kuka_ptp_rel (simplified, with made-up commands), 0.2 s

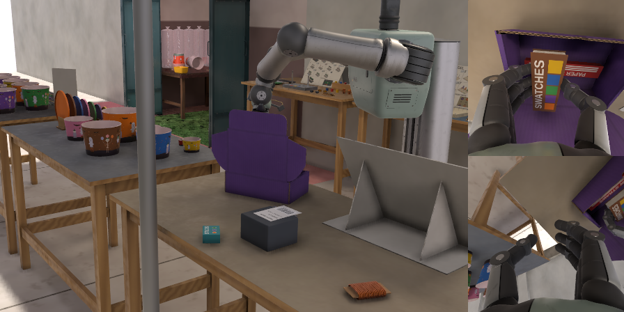R joints 94 89 -99 131 -60 -5 36, 445 -338 171, 36 26 -90, -10 97 24, 29, tips 0 -24 145, 23 23 147, 0 23 147, -23 23 147. L joints 104 -10 -117 88 -64 12 150, 464 -93 107, 4 4 -100, -79 61 0, 40, tips 0 30 144, 23 -28 146, 0 -27 147, -23 -27 147. Torso joints 780. Base. Camera 797 1792 625, -13 -96 -25, -99 13 1

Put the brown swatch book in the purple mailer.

R: GRIP(29.2)
L: PTP_REL {A1 -0.98, A2 0.23, A3 -0.60, A4 0.23, A5 0.48, A6 -1.06, A7 0.00}
L: GRIP(25.0)
